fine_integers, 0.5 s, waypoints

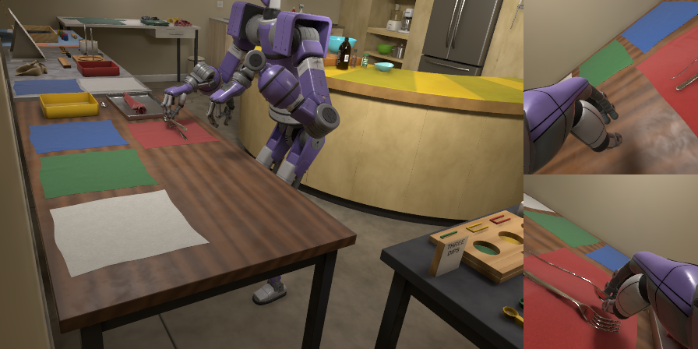R 449 -50 928, 31 17 -93, 93 13 34, 0, tips 16 40 124, 24 55 125, 7 54 124, -10 43 56. L 384 253 989, 0 0 -100, -100 -2 0, 22, tips 15 -28 124, 24 -65 126, 7 -66 125, -10 -40 66. Base. Camera 953 1445 1409, -48 -77 -41, -86 50 8
44933,-4959,92776,19199,22608,5129,0,1558,4004,12367,2367,5506,12489,693,5409,12447,-1001,4302,5566,38355,25340,98933,-22394,22018,50,2243,1487,-2795,12432,2375,-6516,12559,668,-6561,12495,-982,-4019,6563,0,0,0

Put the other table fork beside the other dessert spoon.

45139,-5057,92430,19199,22604,5137,0,1638,4769,12098,2291,5157,12365,647,5033,12272,-1002,4305,5560,38358,25324,98929,-22396,22017,51,2257,1482,-2792,12432,2373,-6521,12558,671,-6566,12492,-981,-4019,6573,9,-17,0
